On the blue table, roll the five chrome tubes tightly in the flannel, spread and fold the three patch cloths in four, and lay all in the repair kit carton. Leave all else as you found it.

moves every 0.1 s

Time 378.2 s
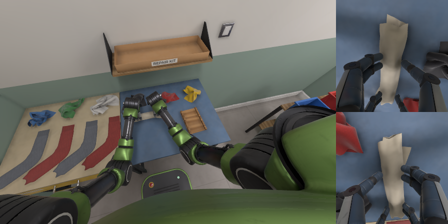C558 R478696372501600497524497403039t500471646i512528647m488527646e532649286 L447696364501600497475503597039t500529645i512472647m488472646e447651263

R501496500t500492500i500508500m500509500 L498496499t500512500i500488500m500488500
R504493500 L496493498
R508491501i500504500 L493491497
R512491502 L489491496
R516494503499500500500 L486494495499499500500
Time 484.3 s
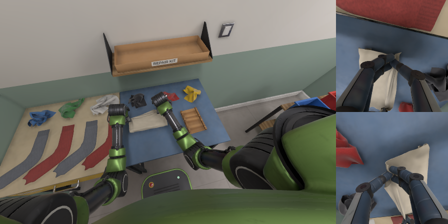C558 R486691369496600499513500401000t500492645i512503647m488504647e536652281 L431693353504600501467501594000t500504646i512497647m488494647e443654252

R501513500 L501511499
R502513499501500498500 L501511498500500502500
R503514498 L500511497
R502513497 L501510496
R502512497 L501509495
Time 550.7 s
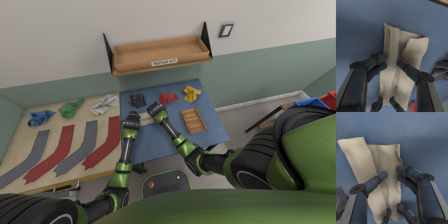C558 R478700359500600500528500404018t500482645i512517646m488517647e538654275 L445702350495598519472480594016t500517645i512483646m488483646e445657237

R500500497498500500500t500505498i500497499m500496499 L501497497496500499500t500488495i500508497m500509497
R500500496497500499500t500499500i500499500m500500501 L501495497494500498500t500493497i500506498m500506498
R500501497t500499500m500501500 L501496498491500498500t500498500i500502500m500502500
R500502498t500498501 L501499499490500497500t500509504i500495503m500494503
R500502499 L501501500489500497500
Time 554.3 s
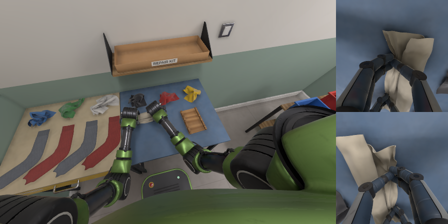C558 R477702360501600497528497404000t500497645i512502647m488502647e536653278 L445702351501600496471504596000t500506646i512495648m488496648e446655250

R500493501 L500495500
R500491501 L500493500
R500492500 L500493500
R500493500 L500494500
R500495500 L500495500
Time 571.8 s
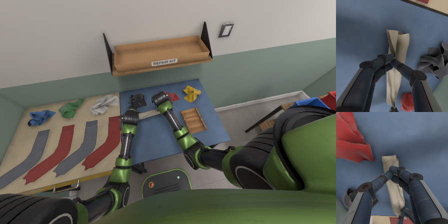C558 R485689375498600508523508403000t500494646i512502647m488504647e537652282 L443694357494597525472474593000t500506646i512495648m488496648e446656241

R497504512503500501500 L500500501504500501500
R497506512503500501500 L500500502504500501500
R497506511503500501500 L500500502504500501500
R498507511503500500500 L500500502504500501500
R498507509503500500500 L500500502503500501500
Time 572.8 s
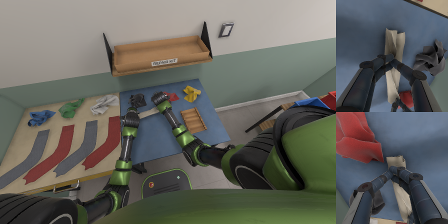C558 R483694382497599514523514404000t500494646i512502647m488504647e535651285 L443695359492594533473466590000t500506646i512495648m488496648e446656239

hold
hold
L500499502t500489494i500510495m500510495
L499498503t500500497i500499497m500499497
L499498505t500512500i500488499m500487499
L498498505t500516500i500485499m500483499
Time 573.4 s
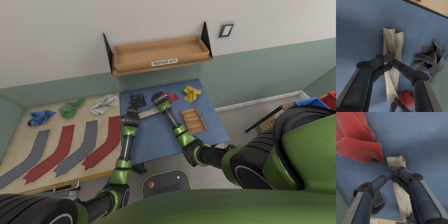C558 R483694382497599514523514404000t500494646i512502647m488504647e535651285 L443695360492594533473466590003t500511645i512491646m488491646e446656240

L499498505t500516502i500484501m500484501
L499498504t500508500i500491500m500491500
L499498504t500503500i500496500
L499498504i500499500m500499500
L499498503
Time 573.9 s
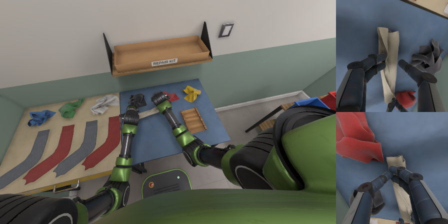C558 R483694382497599514523514404000t500494646i512502647m488504647e535651285 L442694363492594533473466590026t500522645i512479646m488479646e446656242

hold
hold
hold
L500495499
L500490499
L498485499499500500500
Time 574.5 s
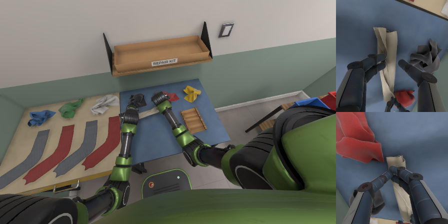C558 R483694382497599514523514404000t500494646i512502647m488504647e535651285 L442693363492594533473466590026t500522645i512479646m488479647e446656243

L496483499497500500500
L492487496491499498500
L488493493486499497500
L483498488483499496500
L480499485483499496500
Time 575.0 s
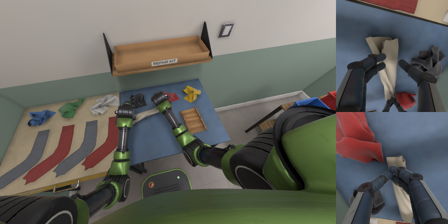C558 R483694382496599514523514404000t500494646i512502647m488504647e535651285 L437688360496598517471482594026t500522645i512479646m488479647e445655248

L479500483485499496500
L480500484487500496500
L484500487490500497500
L488500490493500498500
hold
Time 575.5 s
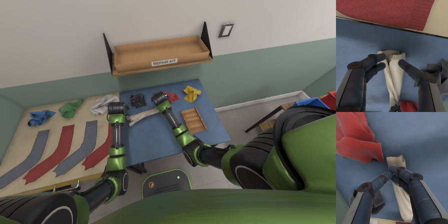C558 R483694382497599514523514404000t500494646i512502647m488504647e535651285 L430689354500600501470499595026t500522645i512479646m488479647e443654253

L497500497498500500500
hold
L500499499
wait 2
L501500497500499500500
L503502495
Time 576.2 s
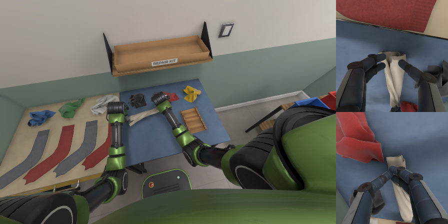C558 R483694382497599514523514404000t500494646i512502647m488504647e535651285 L429689353500600500470500595026t500522645i512479646m488479647e443654253

L504505491501498501500
L506508488501497501500
L507511486501497501500
L507512486501496500500
L506515488502497500500
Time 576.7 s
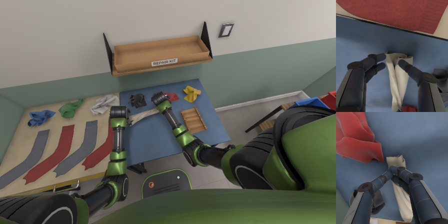C558 R483694382497599514523514404000t500494646i512502647m488504647e535651285 L431692349499600501466499594026t500522645i512479646m488479647e444655247

L505517491502497500500
L504518494
L503517496500499500500
L502514497
L501510498
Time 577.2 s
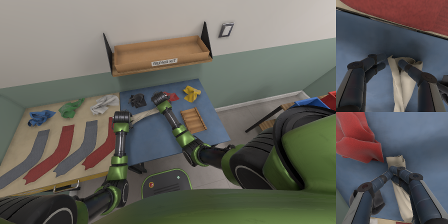C558 R483694382497599514523514404000t500494646i512502647m488504647e535651285 L433700346499600502463498593026t500522645i512479646m488479647e444656243

L501505499
hold
hold
hold
L500500500t500496500i500504500m500505500
L500500501
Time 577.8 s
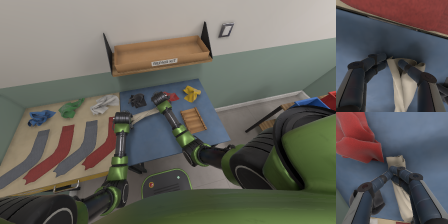C558 R483694382497599514523514404000t500494646i512502647m488504647e535651285 L433702346499600502463498593025t500522645i512479646m488480647e445656243

L500500502t500496500i500504500m500505500
Lt500496500i500504500m500505500
L501499501t500496500i500504500m500505500
L501499501t500496500i500504500m500505500
L501500502t500496500i500505500m500505500
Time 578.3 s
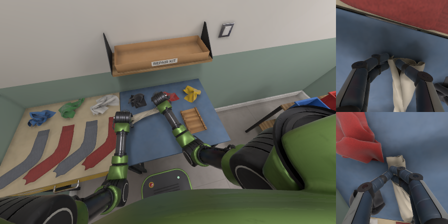C558 R483694382497599514523514404000t500494646i512502647m488504647e535651285 L433702347499600502463498593011t500515645i512486646m488488647e444656244

L500500502t500496500m500505500
L500500502t500495500i500505500m500506500
Lt500495500i500505500m500506500
Lt500495500i500505500m500506500
Lt500495500i500505500m500506499
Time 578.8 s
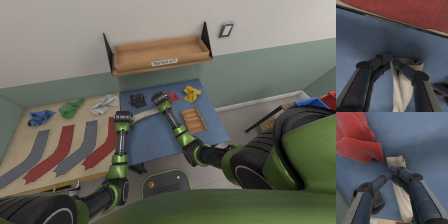C558 R483694382497599514523514404000t500494646i512502647m488504647e535651285 L433702348499600502463498593000t500510646i512492647m488493648e444656245

Lt500495500i500505500m500507499
Lt500499500i500506500
L500500500t500499499i500507499m500504498
Lt500493497i500504498m500507497
Lt500486494i500508496m500511495
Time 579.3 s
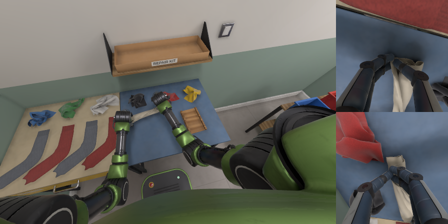C558 R483694382497599514523514404000t500494646i512502647m488504647e535651285 L433702349499600502463498593000t500509646i512496647m488495648e444656245

Lt500481491i500511494m500516493
Lt500481491i500512494m500517492
hold
Lt500482491
L501498499
L501495499501500500500
L500492500
L500489501502500501500
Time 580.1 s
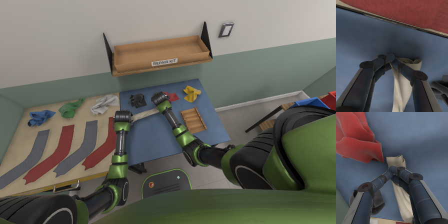C558 R483694382497599514523514404000t500494646i512502647m488504647e535651285 L433701348499600503463497593000t500507646i512497646m488495648e444656245

L499487502
L499487503502500500500
L499487505503500500500
L498488507504500501500
L497489508504500501500
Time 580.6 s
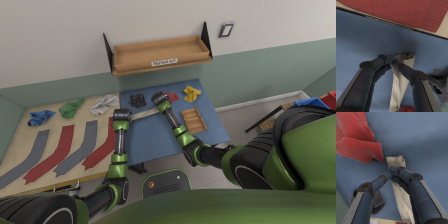C558 R483694382497599514523514404000t500494646i512502647m488504647e535651285 L432695351498600507463493593000t500507646i512497646m488495648e444656245

L496491509504500501500
L496494511504500501500
L496497512505500501500
L496499512505500501500
L497500511505500501500
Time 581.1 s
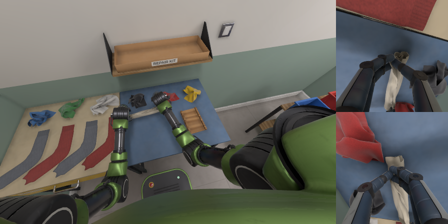C558 R483694382497599514523514404000t500494646i512502647m488504647e535651285 L431694356497599513464486592000t500507646i512497646m488495648e444655247

L497502511
L498503510503500501500
L498504508
L499503505
L499502502
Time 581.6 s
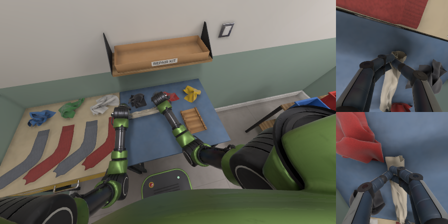C558 R483694382497599514523514404000t500494646i512502647m488504647e535651285 L430695360496599516464483592000t500507646i512497646m488495648e444655249

hold
hold
hold
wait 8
R500500501 L500499502
R500500503t500514493i500491495m500491495 L499499504t500488493i500506496m500511494
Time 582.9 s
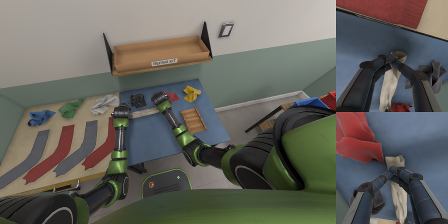C558 R483694383497599514523514404000t500494646i512502647m488504647e535651285 L429695361496599517464483592000t500507646i512497646m488495648e444655249

R499500505t500500497i500504498m500503498 L498499505t500500497i500495498m500498497
R499499506t500488499i500514499m500513499 L498500505t500511499i500485500m500487498
R499499506t500485499i500515499m500515499 L498500505t500514501i500483501m500485499
R499499505t500485501i500516501m500514501 L499499505t500514502i500483502m500486500
R499500505t500493500i500509500m500507500 L499499505t500507501i500493501m500493501
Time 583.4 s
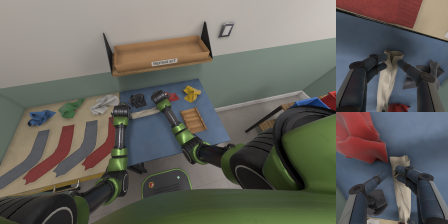C558 R483694385497599514523514404019t500481645i512516646m488518646e534650287 L429696363496599516464483592021t500519645i512482646m488482646e444654252

R499500505i500504500 L499500505t500502500m500498500
L499500503i500501500
Lm500501500
hold
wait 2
R500499501 L499499502
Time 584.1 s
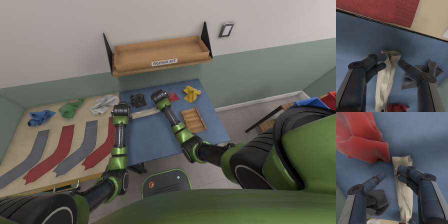C558 R483694387497599514523514404025t500479645i512520646m488520646e533649288 L428696364496599517464483592025t500522645i512480647m488480647e443654253

R499497503 L499498506
R499494505 L498494509
R499490504 L498490509
R500486501 L499485506
R501482496 L500481502
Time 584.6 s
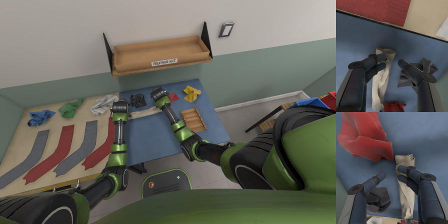C558 R482690388496599514523514404025t500479645i512520646m488520646e533648289 L427692368496599517464483592025t500522645i512480647m488480647e443653257

R500481491498500499500 L505480499498502500500
R499484486497500499500 L509481497495504499500
R497488483496500499500 L513485496494505499500
R496492483 L514489495494504499500
R497495485497500499500 L513492496496503500500
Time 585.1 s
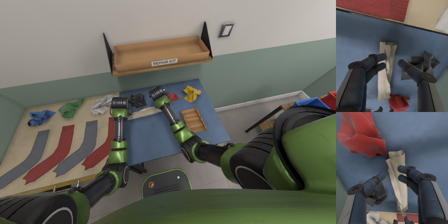C558 R481685382497599510523510403025t500479645i512520646m488520646e532649288 L432686367498599510469490594025t500522645i512480647m488480647e443652260

R498497488 L510494496497502500500
L506496497
R499499496
L501499499
hold
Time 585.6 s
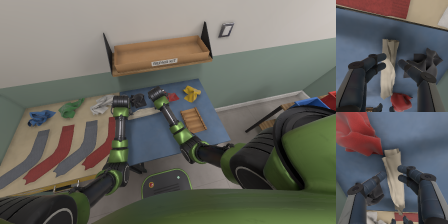C558 R480684380498600509524509403025t500479645i512520646m488520646e532649287 L433685366498600508470491595025t500522645i512480647m488480647e444652261

hold
L499500496502499500500
L497501493505498501500
L494503488510497502500
L493505485514496502500
L492509485516495502500
